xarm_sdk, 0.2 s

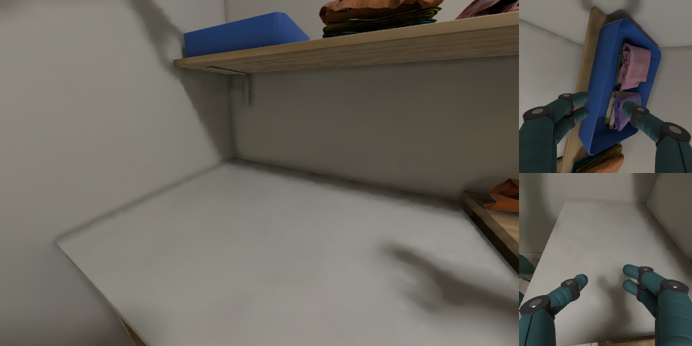R 452 -227 982, 16 80 -58, 99 -11 13, 46, tips 0 -32 146, 12 31 147, -12 31 147. L 627 396 1328, 62 12 -77, 76 13 63, 44, tips 0 31 145, 12 -30 147, -12 -30 147. Base. Head 26 24. Camera 191 40 1073, 82 40 -41, 43 -90 0
right.set_servo_cartesian([451.5, -226.8, 982.5, 167.8, -53.7, 93.5])
right.set_gripper_position(311)
right.move_thumb(0.0, -32.4, 145.6)
right.move_index(11.5, 30.9, 146.8)
right.move_middle(-11.5, 30.8, 146.6)
left.set_servo_cartesian([626.7, 396.5, 1327.7, 140.7, -0.3, 100.1])
left.set_gripper_position(296)
left.move_thumb(0.0, 31.3, 145.4)
left.move_index(11.5, -29.8, 146.6)
left.move_middle(-11.5, -29.7, 146.8)
base.move(0.0, 0.0, 0.0)
head.move(25.8, 24.1)

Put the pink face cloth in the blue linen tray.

right.set_servo_cartesian([449.1, -227.1, 983.7, 167.8, -53.7, 93.5])
right.set_gripper_position(617)
right.move_thumb(0.0, -58.3, 145.6)
right.move_index(11.5, 57.8, 146.8)
right.move_middle(-11.5, 57.6, 146.7)
left.set_servo_cartesian([619.5, 389.1, 1328.4, 140.4, -0.1, 99.5])
left.set_gripper_position(602)
left.move_thumb(0.0, 57.6, 145.4)
left.move_index(11.5, -56.5, 146.6)
left.move_middle(-11.5, -56.5, 146.8)
